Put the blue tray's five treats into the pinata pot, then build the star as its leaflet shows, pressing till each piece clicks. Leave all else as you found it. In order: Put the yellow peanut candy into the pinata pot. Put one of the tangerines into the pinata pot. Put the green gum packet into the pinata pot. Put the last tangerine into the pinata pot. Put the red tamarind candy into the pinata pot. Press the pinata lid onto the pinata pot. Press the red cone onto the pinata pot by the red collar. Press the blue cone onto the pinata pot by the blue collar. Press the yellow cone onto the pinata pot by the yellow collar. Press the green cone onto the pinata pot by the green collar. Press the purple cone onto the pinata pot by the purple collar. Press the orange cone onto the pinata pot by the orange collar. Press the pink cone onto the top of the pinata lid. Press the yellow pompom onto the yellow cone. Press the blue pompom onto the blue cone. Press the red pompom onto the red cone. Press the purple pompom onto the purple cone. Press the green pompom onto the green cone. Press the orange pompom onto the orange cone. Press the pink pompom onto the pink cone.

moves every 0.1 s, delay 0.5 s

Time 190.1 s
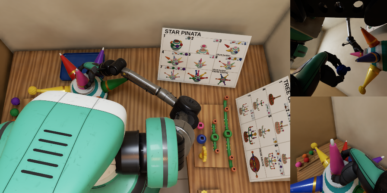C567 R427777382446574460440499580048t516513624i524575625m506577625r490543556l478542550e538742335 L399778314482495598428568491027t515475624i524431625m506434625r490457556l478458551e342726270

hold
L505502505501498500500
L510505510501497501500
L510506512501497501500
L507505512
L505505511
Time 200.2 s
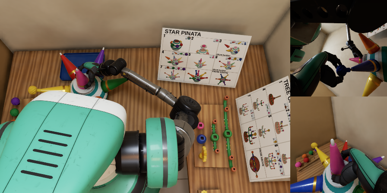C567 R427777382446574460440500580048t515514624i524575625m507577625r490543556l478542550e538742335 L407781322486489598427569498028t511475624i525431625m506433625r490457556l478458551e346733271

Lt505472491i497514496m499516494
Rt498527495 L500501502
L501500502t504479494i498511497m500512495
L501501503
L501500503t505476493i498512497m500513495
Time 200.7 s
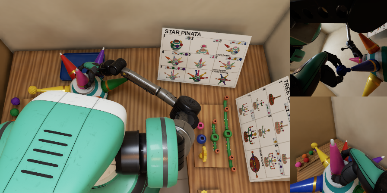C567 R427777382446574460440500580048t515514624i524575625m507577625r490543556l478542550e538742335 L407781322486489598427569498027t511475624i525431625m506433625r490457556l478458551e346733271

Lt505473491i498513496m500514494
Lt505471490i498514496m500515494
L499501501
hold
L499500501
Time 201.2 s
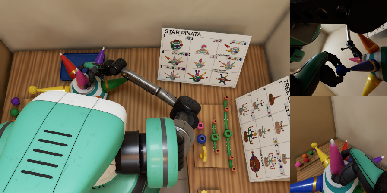C567 R427777382446574460440500580048t515514624i524575625m507577625r490543556l478542550e538742335 L407782321486489598427569497028t511475624i524431625m506433625r490457556l478458551e347733271

L498500500
L499501501
L500502502t504479494i498510497m499512495
Lt504481495m499511496
L501501503t505478494i498511497m500513495
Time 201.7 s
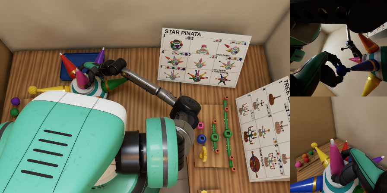C567 R427777382446574460440500580048t515514624i524575625m507577625r490543556l478542550e538742335 L407782321486489598427569497027t511475623i525431625m506433625r490457556l478458551e347733271

L501500503t505474492i498513496m500514494
L500499503t506471491i498514496m500515494
hold
L499499502
L499500502
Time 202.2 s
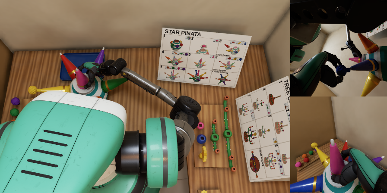C567 R427777382446574460440500580048t515514624i524575625m507577625r490543556l478542550e538742335 L406782321486489598427569497028t511475624i524431625m505433625r490457556l478458551e347733271

L499500502
L498499501
L498499502
L499500503t504475492i498513497m500514494
L501501502t504476493i498512497m500513495
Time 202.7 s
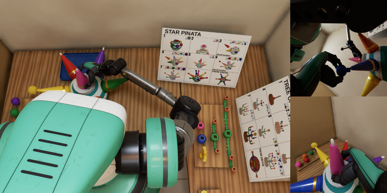C567 R427777382446574460440500580048t515514624i524575625m507577625r490543556l478542550e538742335 L406782321486489598427569497027t511475624i525431625m506433625r490457556l478458551e347733271

Lt504473491i497514496m500515494
L501501503t505472491
L499500502
L498499502
hold
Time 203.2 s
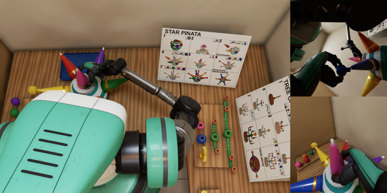C567 R427777382446574460440500580048t515514624i524575625m507577625r490543556l478542550e538742335 L406782322486489598427569497027t511475624i525431625m506433625r490457556l478458551e346733271

L500498501t504475492i498513496m500514494
L499498501t504472491i498515496m500515494
L499499502t504475492i498513496m500514494
L500501502t503481495i498510498m500511496
L501502503
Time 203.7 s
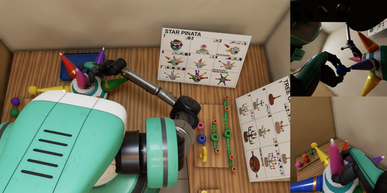C567 R427777382446574460440500580048t515514624i524575625m507577625r490543556l478542550e538742335 L405782322486489598427569497027t512475624i524431625m506433625r490457556l478458551e346733271

Lt504477493i498511497m499513495
Rt499526495m499489498 L501501503t504474492i498513496m499514494
L500500502t505472491i498514496m500516494
L500498502
hold
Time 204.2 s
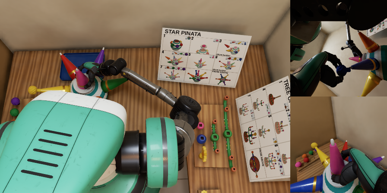C567 R427777382446574460440500580048t515514624i524575625m507577625r490543556l478542550e538742335 L405781322486489598427569497028t511475624i524431625m506433625r490457556l478458551e346732271

L500498501m499516493
hold
Lt504475492i498512497m499514494
L501500502t503480495i498509498m500511496
L501501502
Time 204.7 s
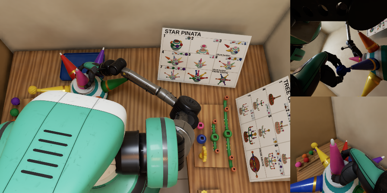C567 R427777382446574460440500580048t516514624i524575625m506577625r490543556l478542550e538742335 L405781322486489598427569497027t511475624i524431625m506433625r490457556l478458551e346732271

L501501503t504479494i498510497m501512495
Lt505476493i498512497m501513495
Lt505473491i498513496m500514493
Lt505471490i498514496m500515493
L501499501
